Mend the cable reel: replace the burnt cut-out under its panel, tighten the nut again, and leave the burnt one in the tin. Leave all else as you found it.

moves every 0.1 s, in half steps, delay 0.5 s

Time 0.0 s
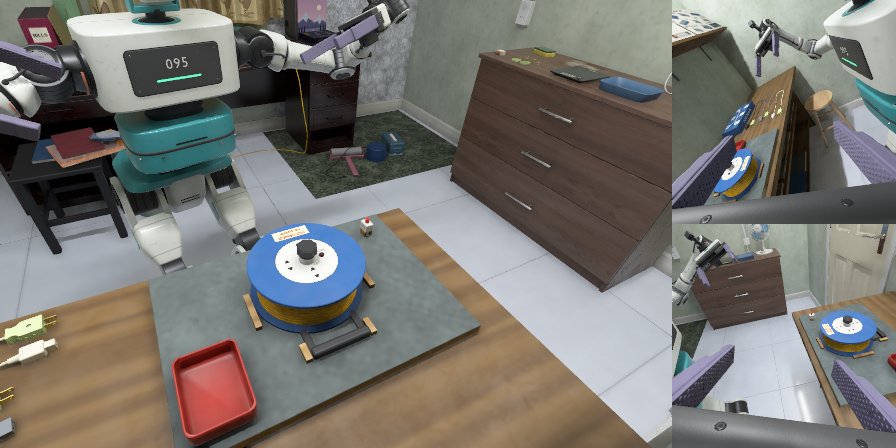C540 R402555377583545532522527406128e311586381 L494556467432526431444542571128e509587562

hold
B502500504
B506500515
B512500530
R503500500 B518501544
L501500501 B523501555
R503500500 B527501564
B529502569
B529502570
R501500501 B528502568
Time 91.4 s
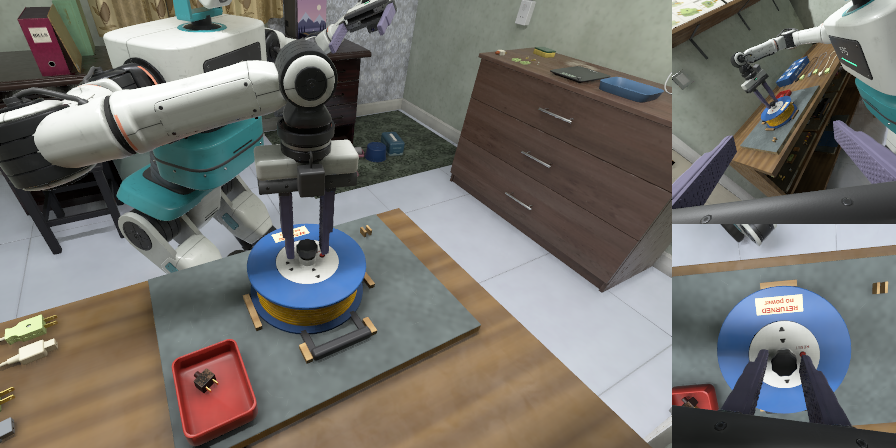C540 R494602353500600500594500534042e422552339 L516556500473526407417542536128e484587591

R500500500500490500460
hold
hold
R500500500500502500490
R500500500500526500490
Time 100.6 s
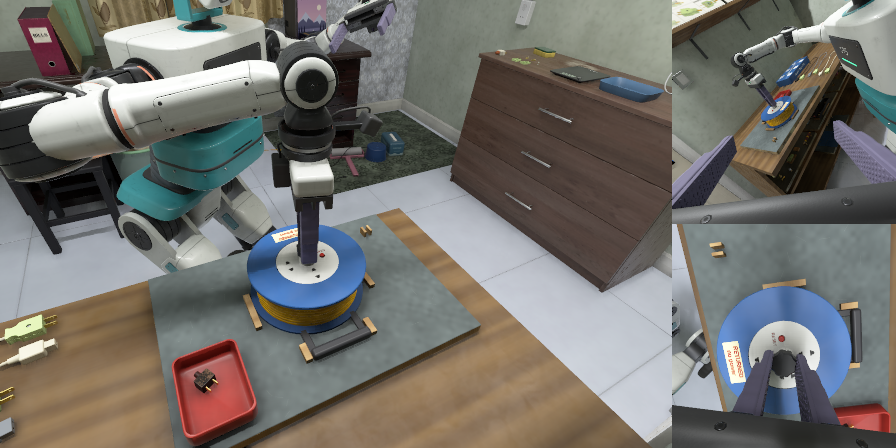C540 R494602353500600501509501400029e422550340 L516556500473526407417542536128e484587591

R500500500499594501500
R500500500499580501500e497490503
R500500500499564501500
R499500499499540501500
hold
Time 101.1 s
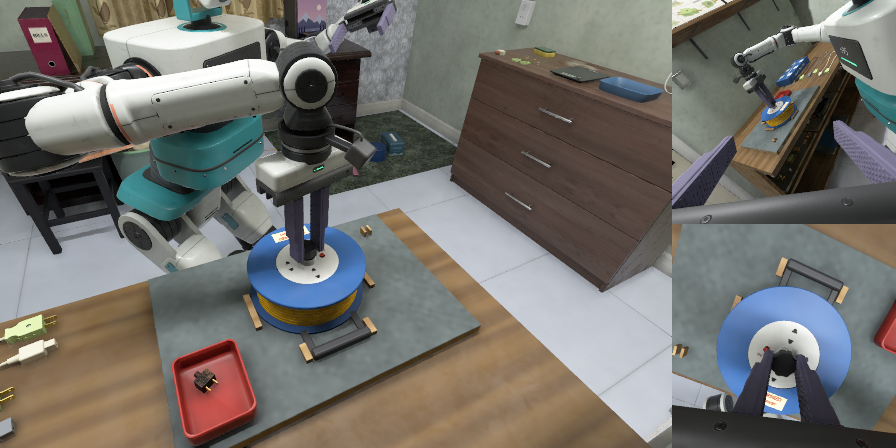C540 R494602353500600501420500440029e422548340 L516556500473526407417542536128e484587591

hold
R499500499500506500519
hold
hold
hold
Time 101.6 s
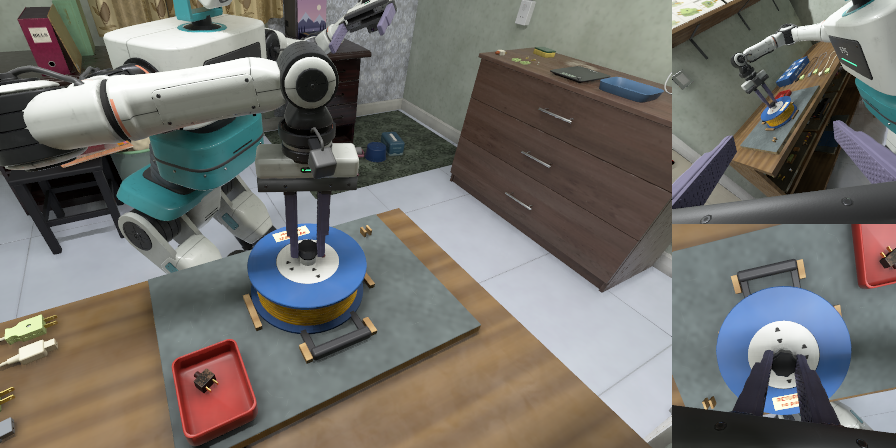C540 R495602353500600500401500489029e421547340 L516556500473526407417542536128e484587591

hold
hold
R501498501
R501482501
R499460501499496499513
R486438509494476494500
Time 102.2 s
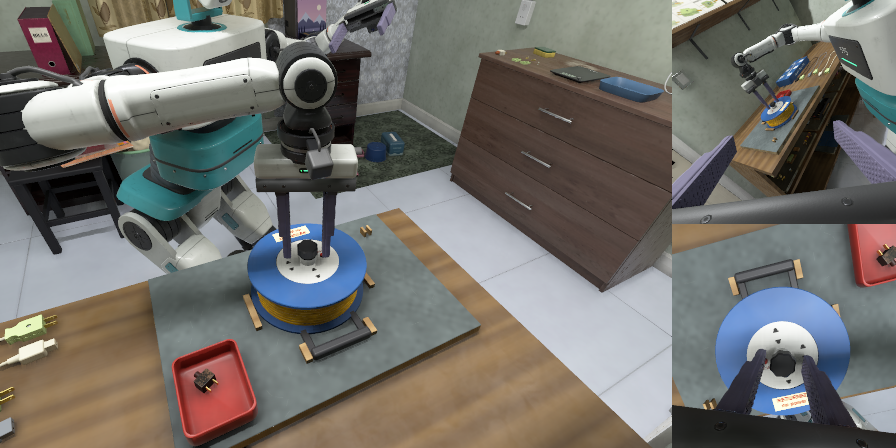C540 R494603353500600500400500492048e421547340 L516556500473526407417542536128e484587591

R475426518490452490534
R464432523484430485500
R458446529477416484537
R454454531471412487500e442498494
R455458529470418491508e449496498
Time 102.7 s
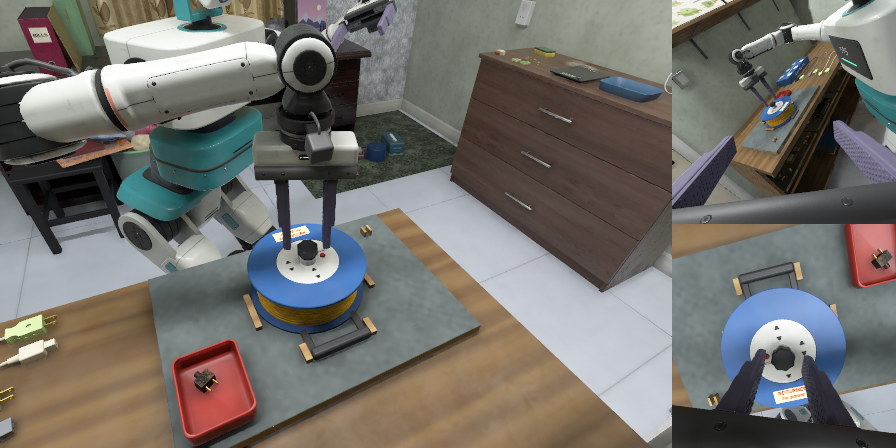C540 R494596353501600499401501488048e421545341 L516556500473526407417542536128e484587591

R467468523477438495500
R479480513484460499500
R490490507492480500500
hold
hold
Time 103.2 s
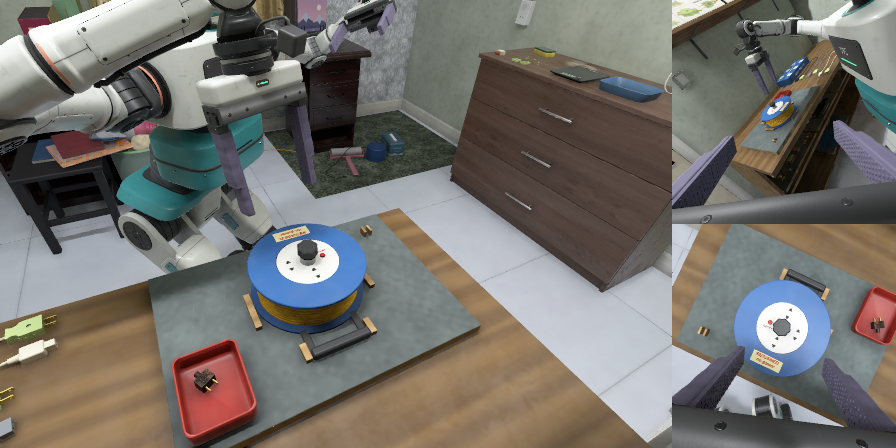C540 R483580360521597485434503425109e408543339 L516556500473526407417542536128e484587591

hold
hold
hold
hold
hold
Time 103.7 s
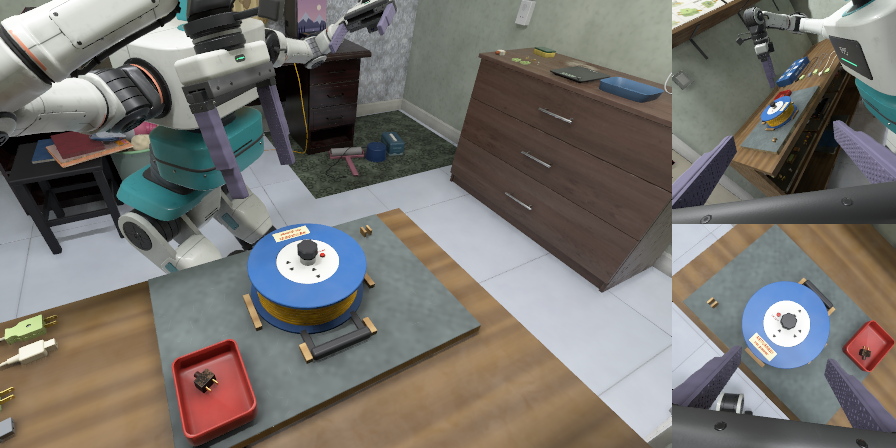C540 R479576363527594481456495410110e403543339 L516556500473526407417542536128e484587591

hold
hold
hold
hold
hold
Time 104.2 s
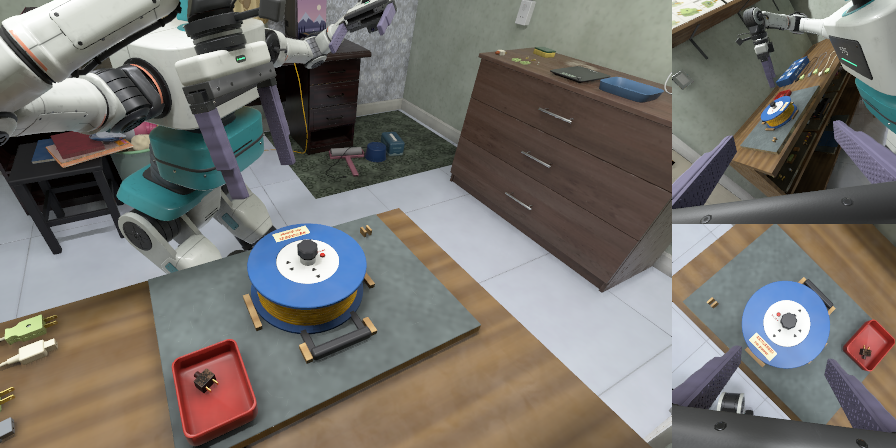C540 R479576363527595481456495410110e403543339 L516556500473526407417542536128e484587591

hold
hold
hold
hold
hold
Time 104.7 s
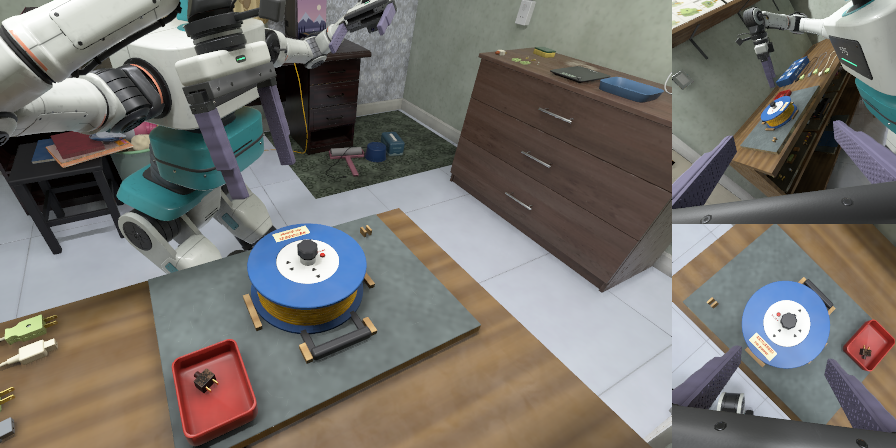C540 R479576363527595481456495410110e403543339 L516556500473526407417542536128e484587591

done
